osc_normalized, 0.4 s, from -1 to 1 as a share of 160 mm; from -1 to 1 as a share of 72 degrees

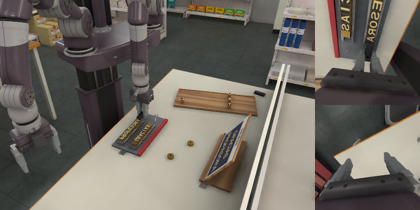R 293 -521 173, -1 1 -100, 0 100 1, 94. L 225 -36 45, 0 1 -100, -96 -27 0, 20. Base. Camera 945 -686 751, -57 59 -57, 73 69 -2

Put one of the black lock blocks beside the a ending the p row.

[-0.002, -0.002, 0.000, 0.000, 0.000, 0.000, -1.00, 0.011, 0.023, 0.000, 0.000, 0.000, 0.000, 1.00, 0.000, 0.000, 0.000]
